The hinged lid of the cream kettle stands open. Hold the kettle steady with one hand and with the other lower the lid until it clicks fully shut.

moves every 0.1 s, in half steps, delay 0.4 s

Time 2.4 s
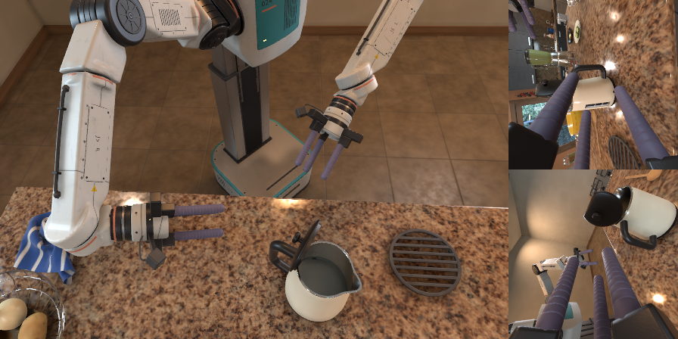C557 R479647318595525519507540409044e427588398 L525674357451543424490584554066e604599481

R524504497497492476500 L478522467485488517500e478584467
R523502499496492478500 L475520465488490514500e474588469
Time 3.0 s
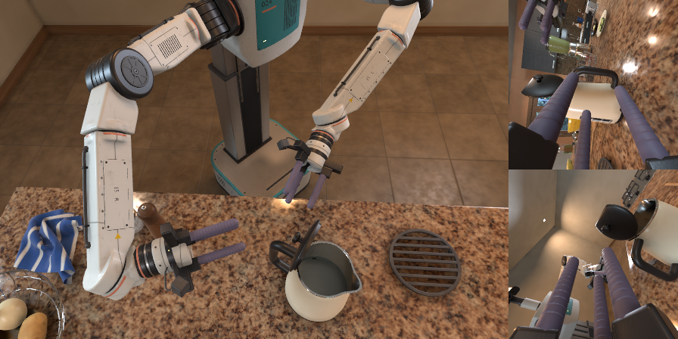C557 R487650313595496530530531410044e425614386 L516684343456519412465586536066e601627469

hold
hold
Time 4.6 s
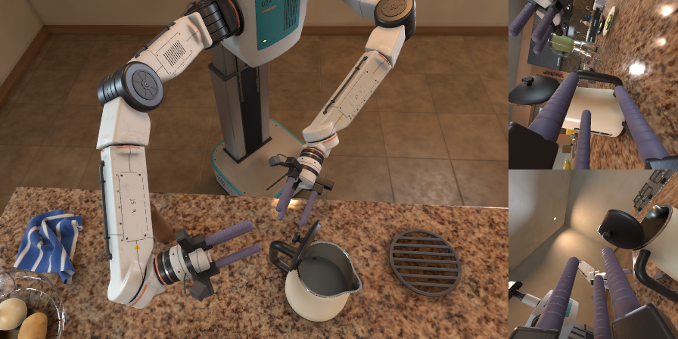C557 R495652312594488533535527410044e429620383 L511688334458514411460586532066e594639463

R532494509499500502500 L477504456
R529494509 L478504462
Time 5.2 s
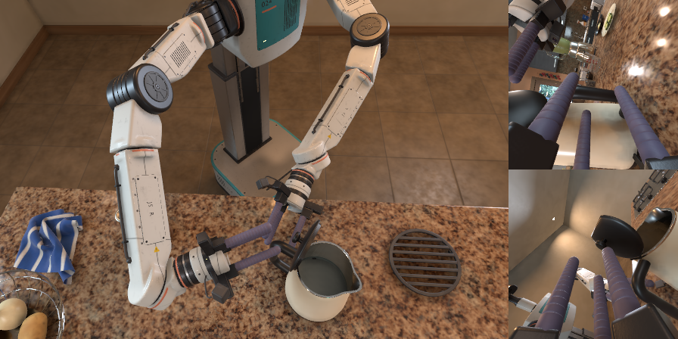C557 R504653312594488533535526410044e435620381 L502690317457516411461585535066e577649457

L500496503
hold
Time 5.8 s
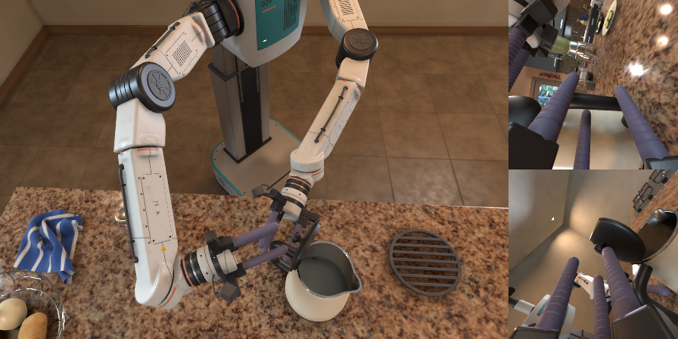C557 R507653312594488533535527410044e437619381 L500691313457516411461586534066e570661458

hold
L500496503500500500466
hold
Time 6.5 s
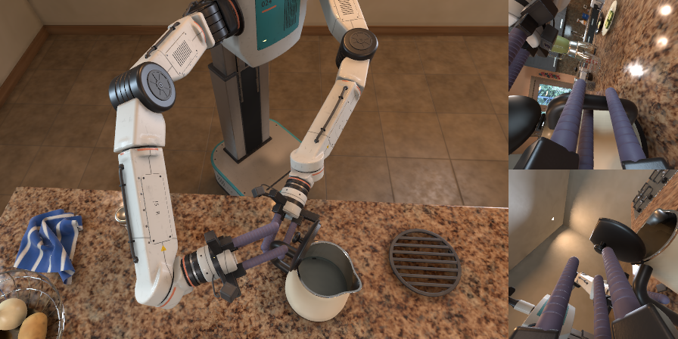C557 R507653312594488533535527410044e437619381 L500691313457516411460585534037e570661458

R517496507
R535494509502502501500
R539494510
R532494509500500500496
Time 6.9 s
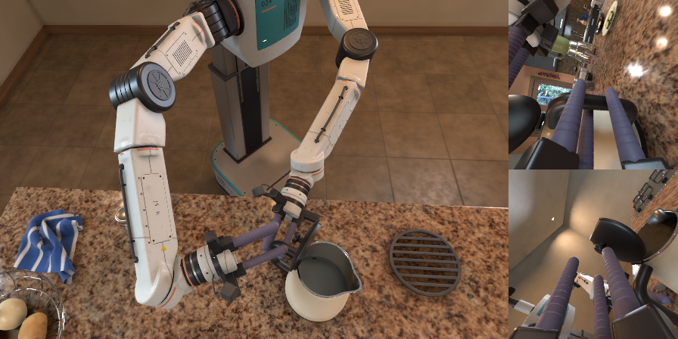C557 R507653312594488533535527410044e437619381 L500691313457516411460585535037e570661458

R522496508e524504494
R515496508
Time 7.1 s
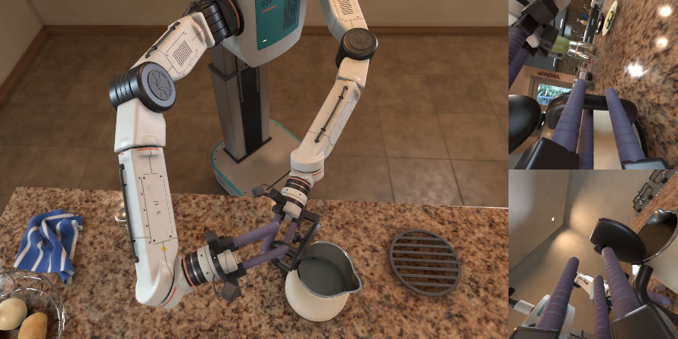C557 R508653312594488533535526410044e437619381 L500691313457516411460585535037e570661458

R509496505
hold
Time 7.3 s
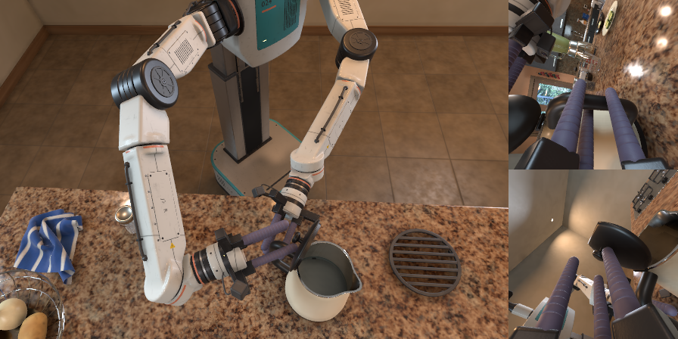C557 R513653313594488532534527410044e439617381 L500691313457516411460585535037e570661458

hold
R500496506500500500483
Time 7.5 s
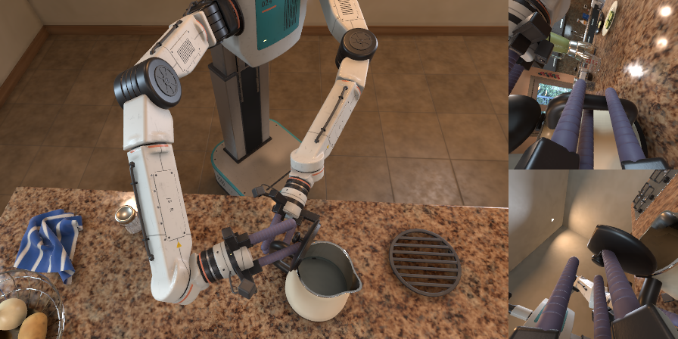C557 R515653313594488533535527410041e441616380 L500691313457516411460585535037e570661458

R500496506
hold
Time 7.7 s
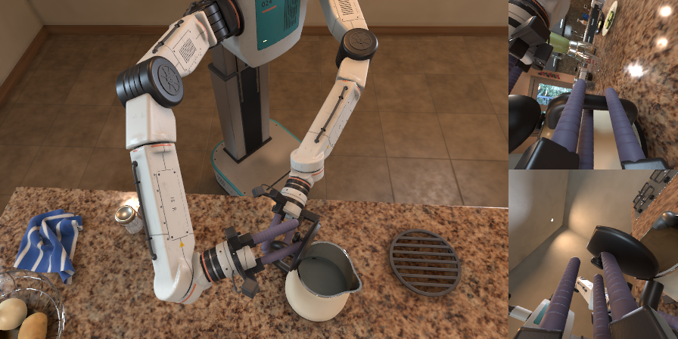C557 R516652313594488533535527410040e442616380 L500691313457516411460585535037e570661457

hold
hold
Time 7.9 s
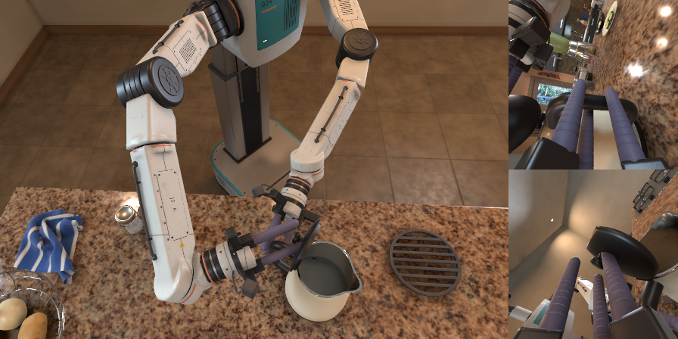C557 R516653313594488533535527410040e442616380 L500691313457516411460585535037e570661457

R500496506500500500504
hold
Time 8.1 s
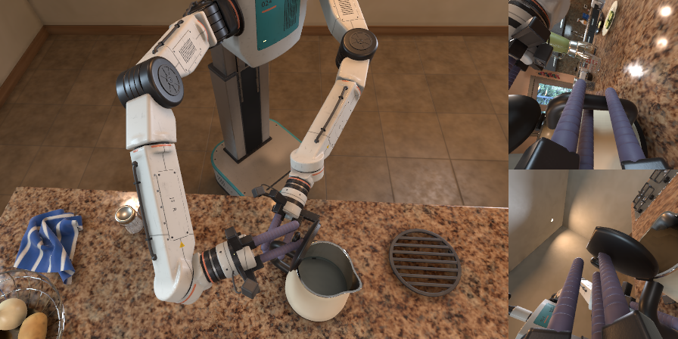C557 R516653313594488533535527410029e442616380 L500691313457516411460585535037e570661457

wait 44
R505496504506500505500
R508494499513502509500
R514494496519502511500
R517494493525504514500
R518496492528506517500
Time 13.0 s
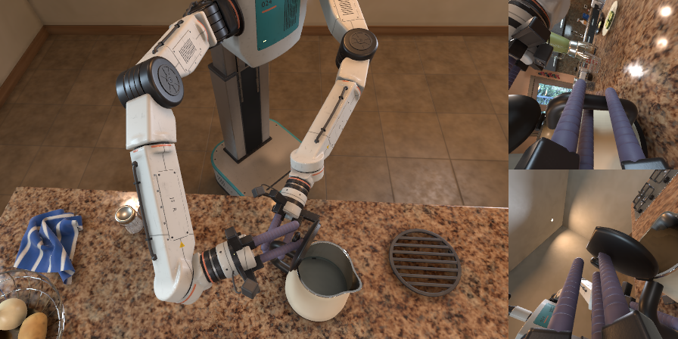C557 R516653313594488533535527410029e442616380 L500691313457516411460585535037e570661458

R518496492528508517490
R519498490528508517500
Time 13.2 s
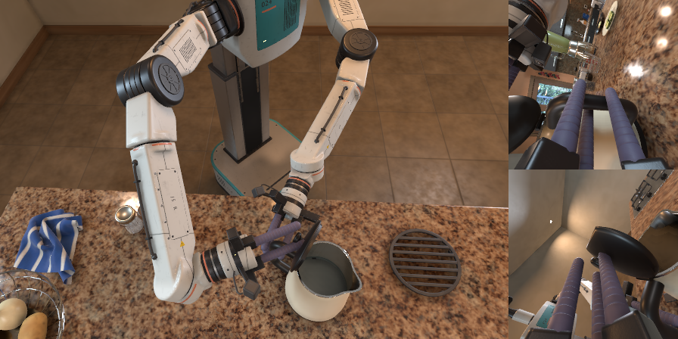C557 R517652312594491532533533411029e442614381 L500691313457516411460585535037e570661458

R519500490528508517500
R519502490528510517500e525490498 L500496506497500497500
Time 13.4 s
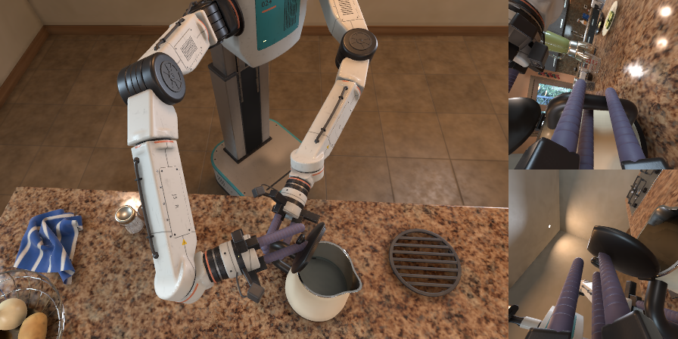C557 R519652311595494530530542415030e443613381 L500691313457516411460585535037e570661458

R519504490530510518504
R519504490528512519500
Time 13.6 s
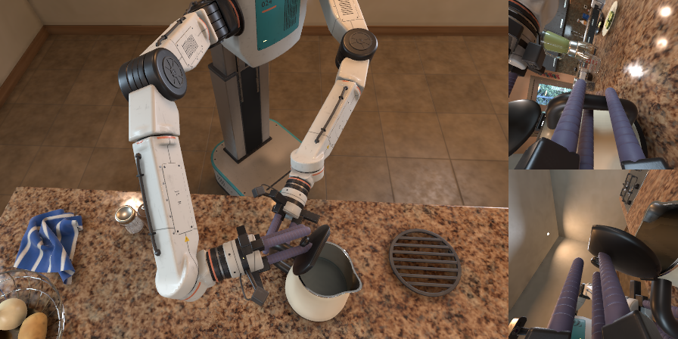C557 R521652310596497528525553419029e445611381 L500691313457516411460585535037e570661457

R518506492525512520500
R516508490525512520500 L500496503
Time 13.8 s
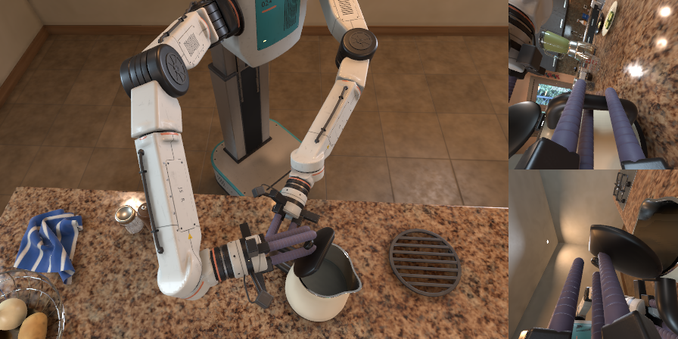C557 R523652309597502525519563424029e446609382 L500691313457516411460585535037e570661457

R516510490525514520500
R516512490523514520500
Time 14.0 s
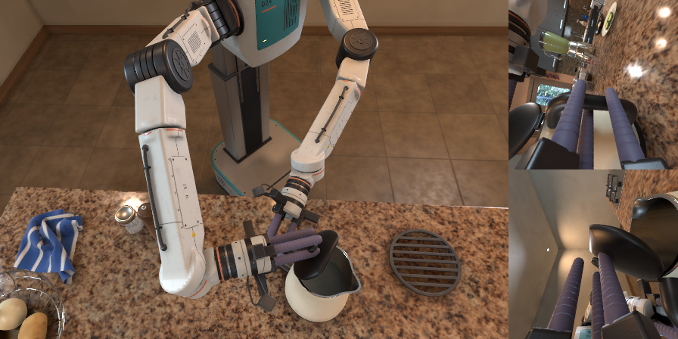C557 R525653307597506523511572431029e449607382 L500691314457516411460585535037e570661458

R515512492523514520500e537488503
R515514492523514523500e540488506
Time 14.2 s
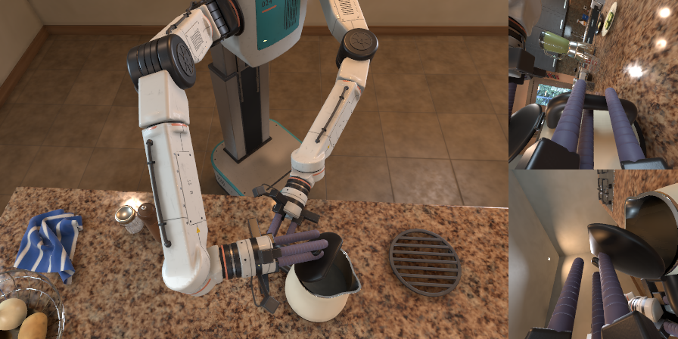C557 R527654306597512519503579439029e451604383 L500691314457516411460585535036e570661458

R515514492523516523500
R514516493521516521500 L502494501
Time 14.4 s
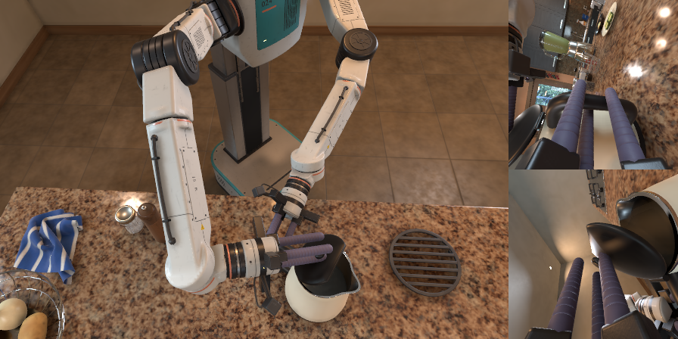C557 R529655304597518517494585447029e454602383 L500691314457516411460585535036e570661458

R512516495520516523500
R510518495520516526500
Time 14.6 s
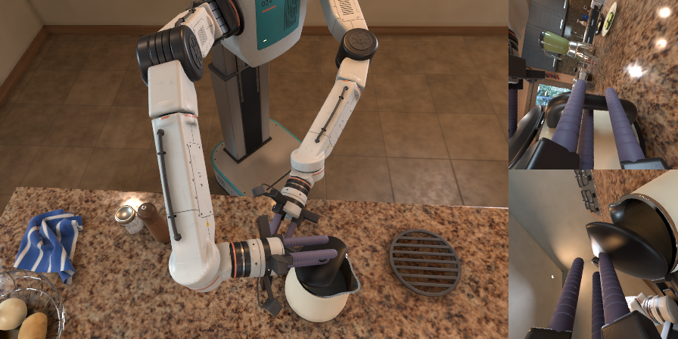C557 R531656303596524514485588455029e457600384 L500691314457516411460585535036e570661458

R510518495519516524500
R508518497517516523500
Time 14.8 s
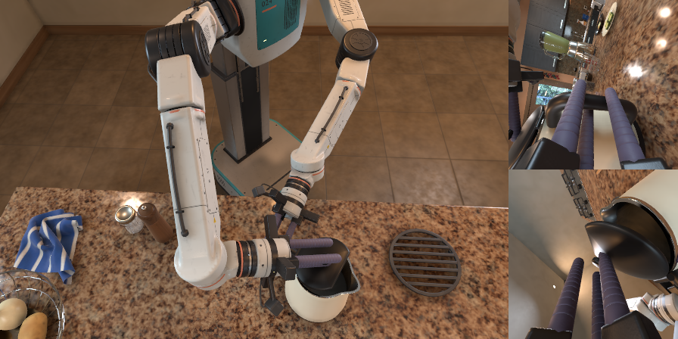C557 R533658302594532512474590464029e461598385 L500691314457516411460585535036e570661458

R507516498516514522500
R503514500513512519500
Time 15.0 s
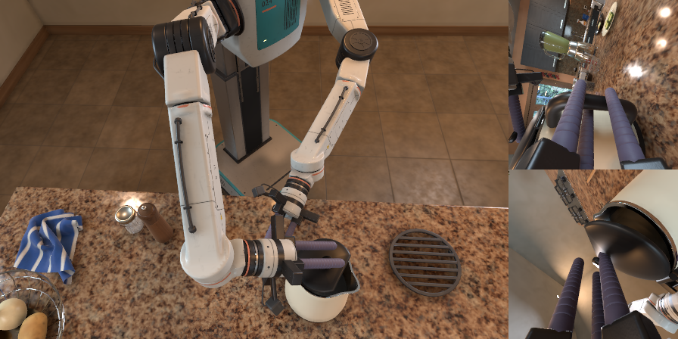C557 R534661301592539509465589472029e464597386 L500691314457516411460585535036e570661458

R502512501508510515500
R500508503505506510500
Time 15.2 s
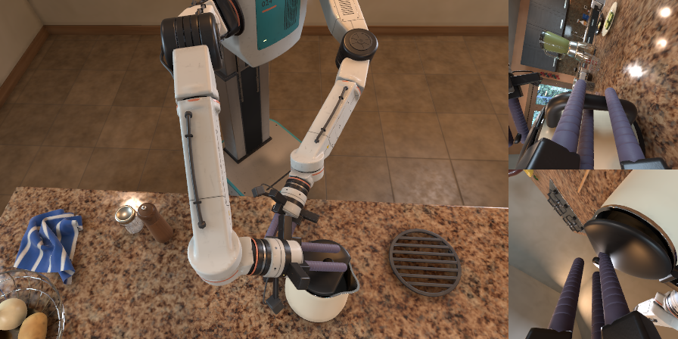C557 R535663300588547507455587481028e468596387 L500691314457516411460585535036e570661458

R500506503503504505511
R499508504
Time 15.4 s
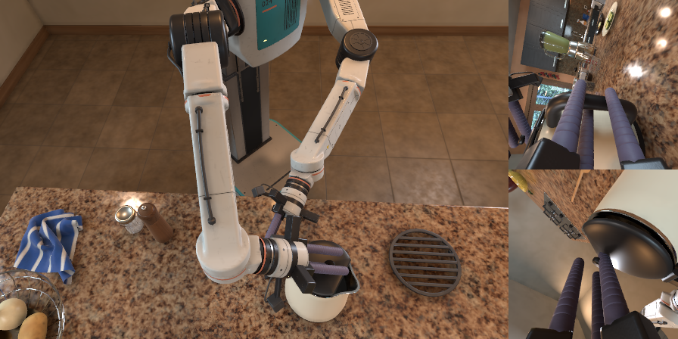C557 R536665299584554506447584490028e472595388 L500691314457516411459585535036e570661458

R498508506e512514495
Re510514495
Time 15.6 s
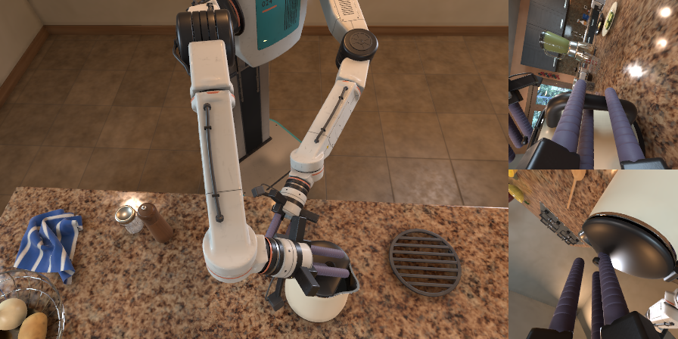C557 R537666299581558505442581495028e474595388 L500691314457516411460585535036e570661458

hold
hold
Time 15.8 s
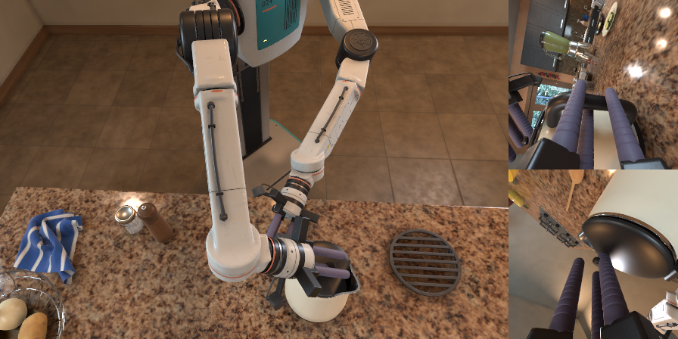C557 R537667298580560505441580496027e475595388 L500691314457516411459584535036e570661458

R498502506
hold
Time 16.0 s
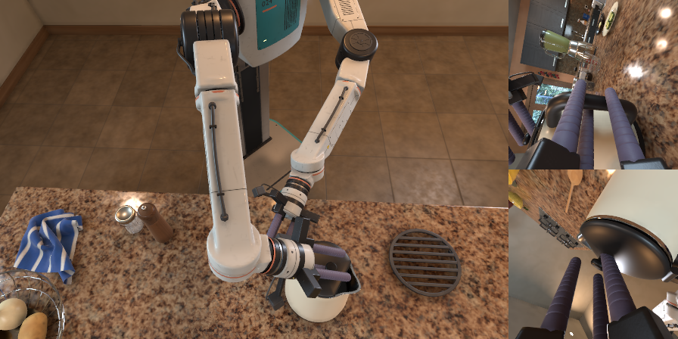C557 R537667298580560504440580497038e476595388 L500691314457516411459584535036e570661458

hold
L500496503497502495526
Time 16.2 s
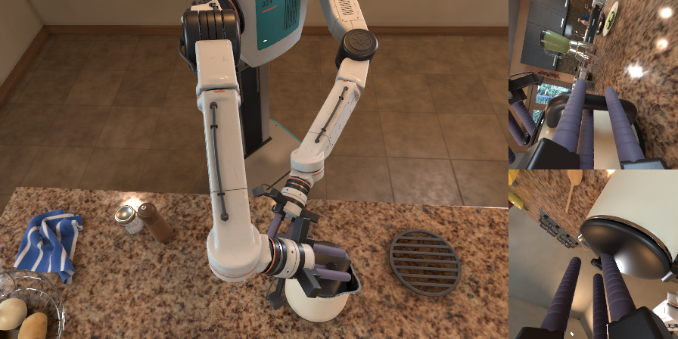C557 R537668298580560504440580497038e476595389 L500691314457516411458584535036e570661458

hold
hold
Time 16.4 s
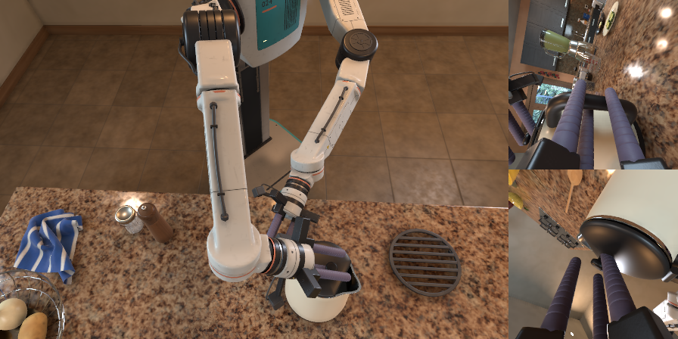C557 R537668298580560504440580497038e476595389 L500691314457516411458584535036e570661458

L499496504498500496500
hold
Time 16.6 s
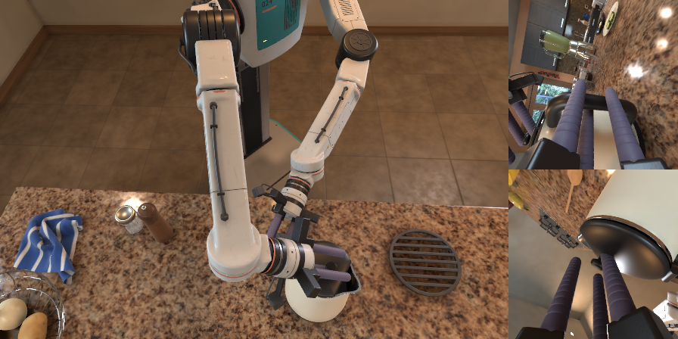C557 R537668298580560504440580497038e476595389 L500691314457516411458584535036e570662458

hold
R496490505499498502505 L504496511
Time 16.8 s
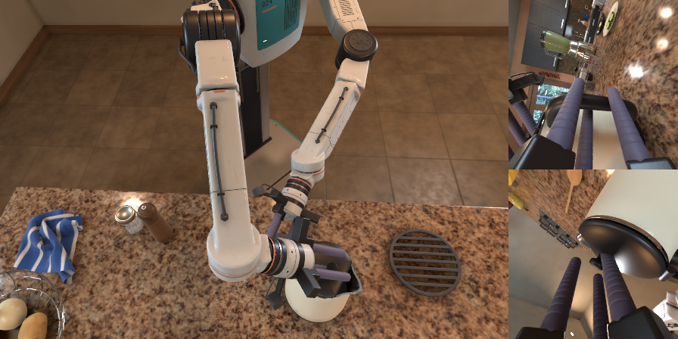C557 R537668298580560504440580497038e476595389 L500691313457515411459585534055e570662458

R490468505 L510492528
R478444504497500500509 L520486544500500500504
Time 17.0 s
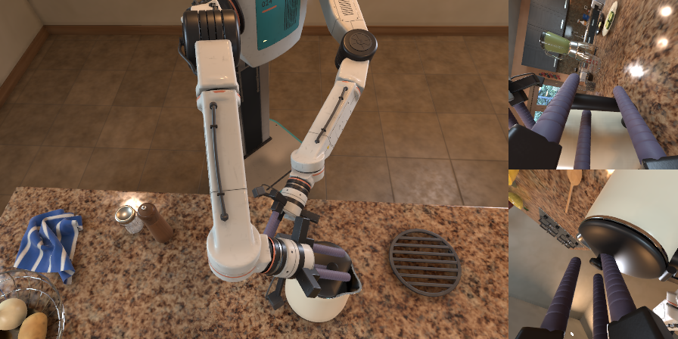C557 R537668298580560504440580497038e476595389 L500691313457516411460585534062e570662458

R461434505 L528478559
R442436505500498500505 L531474567500500500504
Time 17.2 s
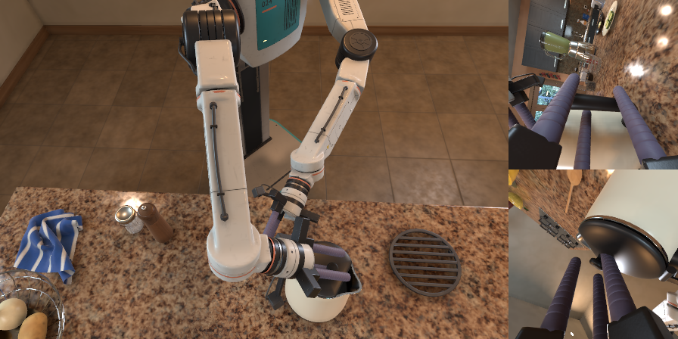C557 R537668298580560504440580497038e476595389 L500691313457516411461585534062e570661458

R426444502e461498495 L532470570
R419456498500500500505 L530468569500502500503
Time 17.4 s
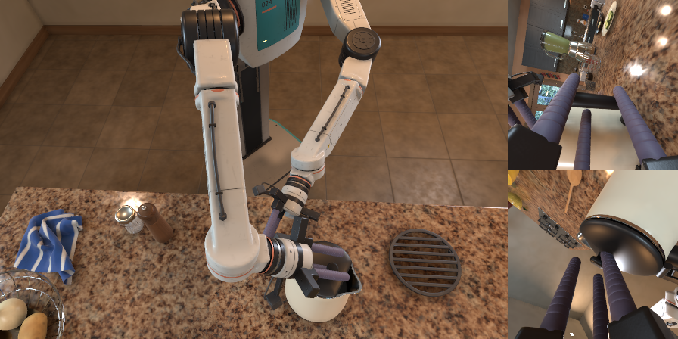C557 R536665298580560505440580497043e475594389 L501691316457516411461585534062e574660458

R423466499 L527466561
R433472500 L523468550
